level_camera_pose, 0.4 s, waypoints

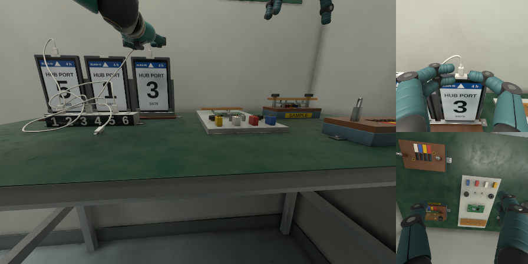R 231 -171 391, 0 100 0, -97 0 -24, 126, tips 0 -75 146, 12 74 147, -12 74 147. L -171 -155 564, -9 1 100, 100 2 9, 22, tips 0 20 130, 12 -20 131, -12 -19 130. Base. Camera 101, 0 26 97, 100 0 0
R558457348500600500403500476126t500500500i500500500m500500500 L457461391491501600600502509022t500500500i500500500m500500500 B500500500

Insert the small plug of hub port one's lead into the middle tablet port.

L457462389494501600600501506021t500501500i500502500
